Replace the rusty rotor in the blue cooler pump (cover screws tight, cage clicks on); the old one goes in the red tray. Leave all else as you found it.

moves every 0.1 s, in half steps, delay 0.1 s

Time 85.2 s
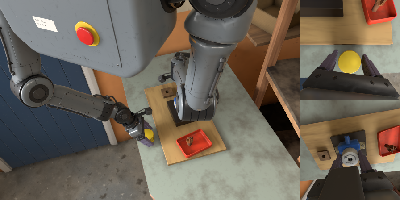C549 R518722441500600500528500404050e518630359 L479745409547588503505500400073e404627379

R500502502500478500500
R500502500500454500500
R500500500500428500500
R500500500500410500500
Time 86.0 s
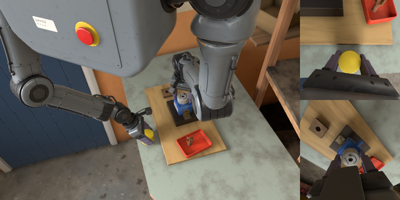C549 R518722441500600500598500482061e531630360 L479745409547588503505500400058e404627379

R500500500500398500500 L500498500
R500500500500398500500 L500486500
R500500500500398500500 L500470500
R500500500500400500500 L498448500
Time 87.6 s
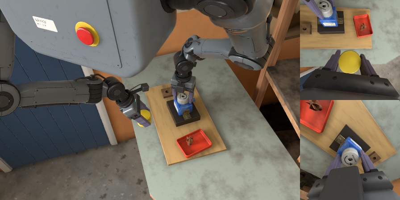C549 R518722441500600500402500520061e559613391 L479711409547588503505500400058e389616363

R500500500500398500500
R500500500500398500500
R498498500500398500500
R498498502500398500500
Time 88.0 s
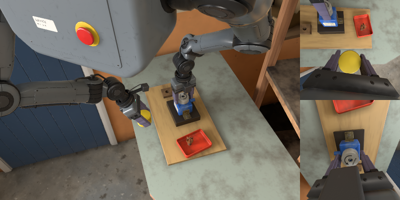C549 R518722441500600501416501446061e560606398 L479711409547588503506500400058e389616363

R502500500498400500500
R502500500498414500500
R500500500500432500500
R498500498500454500500
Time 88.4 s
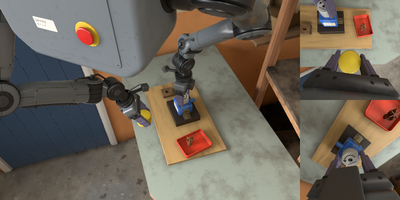C549 R518722441500600500467500406061e559601405 L479711409547588503505500400058e389616363

R498500500500470500500
hold
hold
R502500500500500500500
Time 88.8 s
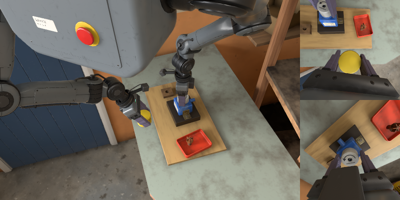C549 R518722441500600500480500402061e559600406 L479711409547588503505500400058e389616363

hold
R502500500500500500478
hold
hold
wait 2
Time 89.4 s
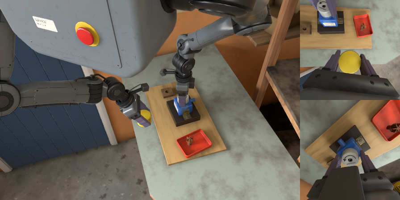C549 R518722441500600500480500402051e559600406 L479711409547588503505500400058e389616363

hold
R500500500500504500500
R500500500500526500500
R500500502500554500500
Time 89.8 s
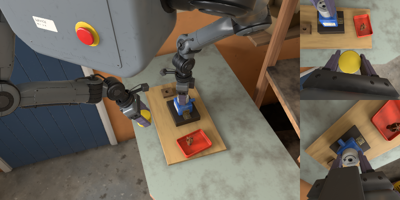C549 R518722441500600500472500404050e559600406 L479711409547588503505500400058e389616363

R500500502500580500500
R500500502500596500500
R500500502500604500500
R500500502500606500500
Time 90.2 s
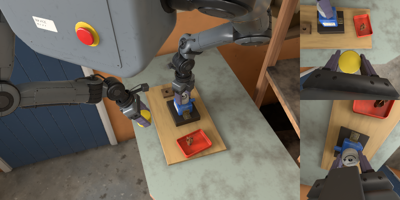C549 R518722441500600500417500444050e560606399 L479711409547588503505500400058e389616363

R500500502500606500500
R501500504500604500500
R501500504502596500500
R501500504502586500500
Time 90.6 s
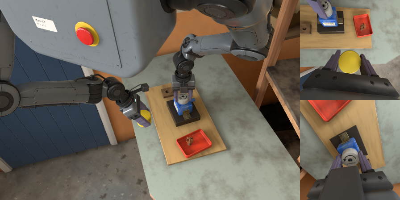C549 R518722441500600500402500518050e559612392 L479711409547588503505500400058e389616363

R502500502500576500500
R502500502502568500500
R504500503502564500500
R504500503502564500500
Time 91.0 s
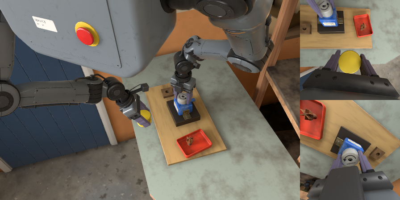C549 R518722441500600500425500566050e557616386 L479711409547588503505500400058e389616363

R504500503502564500500
R504498503500564500500
R504498503500564500500
R504498503502562500500e483518468
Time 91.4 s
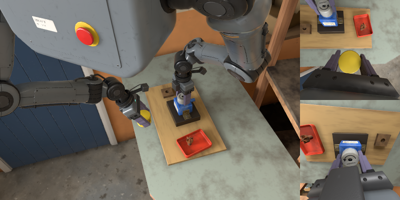C549 R518722441500600499465501594050e554620381 L479711409547588503505500400058e389616363

R504498503502562500500
R504498501500564500500
R504498501502564500500
R504498501502564498500
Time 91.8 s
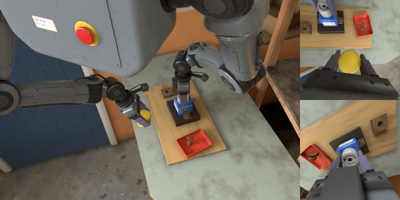C549 R518722441500600499513501599050e550623375 L479711409547588503505500400058e389616363

R504498501500564498500
R504498501500564500500
R504498501500562500500
R504498501500562498500
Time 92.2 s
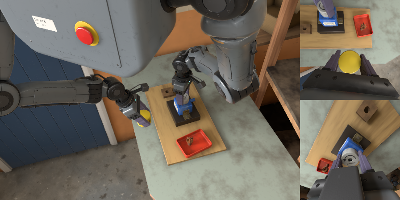C549 R518722441499600500558501582050e545626370 L479711409547588503505500400058e389616363

R502498500500564498500
R502498500500564500500
R502498498500564500500
R502498498500564498500
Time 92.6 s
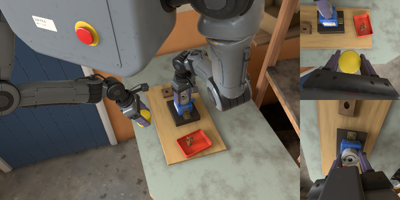C549 R518722441499600500589501546050e539628365 L479711409547588503505500400058e389616363

R502498498500564498500
R502500500500496500500
R500500502
hold
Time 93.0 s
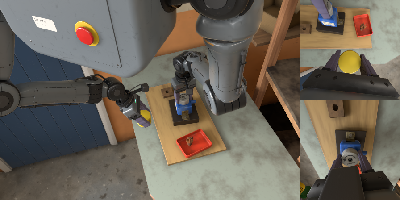C549 R518722441500600500593501537050e538629364 L479711409547588503505500400058e389616363

hold
hold
R500500502500508500500
R500500502500520498500
R500500502500524498500
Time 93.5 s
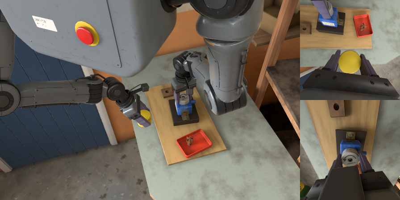C549 R518722441500600500595500531050e537629363 L479711409547588503505500400058e389616363

R500500502500520500500
R500500502500512500500
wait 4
R500500502500508500517
hold
hold
hold
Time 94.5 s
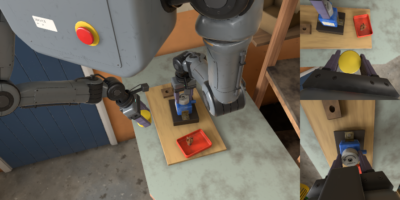C549 R518722441500600500597500525050e537629363 L479711409547588503505500400058e389616363

hold
hold
hold
hold
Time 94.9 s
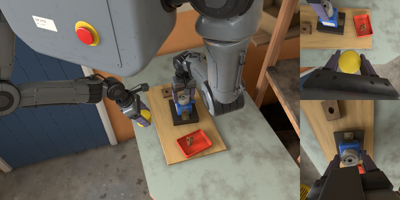C549 R518722441500600500598500522067e536629363 L479711409547588503505500400058e389616363

R500490500500498500500 L509500506
R500474500500492500500 L523498517
R506464503500492498500 L543496532500498500500
R515462509502496498500 L564496549
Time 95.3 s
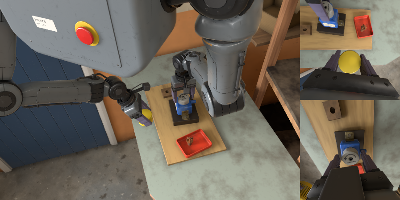C549 R518719441500600500597500525067e536629361 L482711411547588503506500400058e393618365

R529468518507498497500 L577498557500498500500e562534540
R548480527511500496500 L582496560500498500500e565534547
R564486538517500495500 L580496560500496500500e569528547
R577488547521500494500 L580496560e570524548
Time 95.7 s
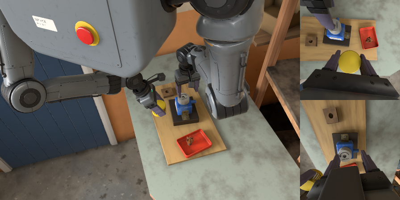C549 R526713446502600507596496526067e541629360 L499710424547588504507500400058e408625375

R586488553524500492500 L579496557500498500500e570518552
R588488553524500492500 L577494559500498500500e570514552
R588486553524500492500 L566498551500498500500e560508548
R588484553524500490500 L550504538500498500500
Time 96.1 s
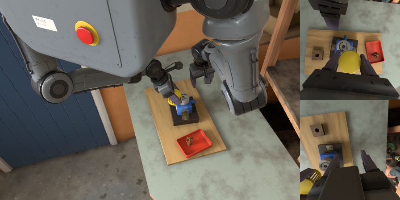C549 R545710458508597524596486525067e552625362 L516709437547588504509500400058e423629386

R582486550522500492500 L531510522
R575488544521500494500 L514518511
R559488535517500495500 L503522505
R541492522511500496500 L500520502
